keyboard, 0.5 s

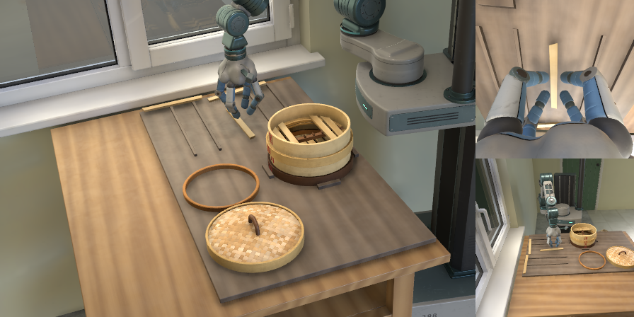R -72 967 1766, 0 100 -1, -92 0 40, 37, tips 0 -28 158, 28 0 158, 0 28 157, -28 0 158. Base. Camera 1045, -4 54 84, 100 8 0

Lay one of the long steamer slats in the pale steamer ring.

> a4 f27 w18 x1
